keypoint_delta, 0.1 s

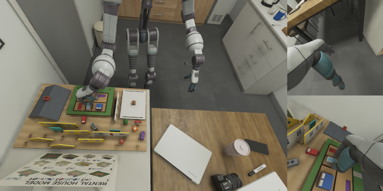R -304 847 433, 0 99 -10, -100 1 8, 6, tips 21 38 153, 24 73 155, 9 56 78. L 512 1040 778, -12 99 12, -23 -15 96, 119, tips 22 14 152, 30 -130 154, 6 -130 154. Base. Camera 1661, 7 85 52, 100 -8 0

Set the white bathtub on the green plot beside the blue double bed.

R499504499494500500507500499t502509498i501492497m500500500 L500500500 B500500500
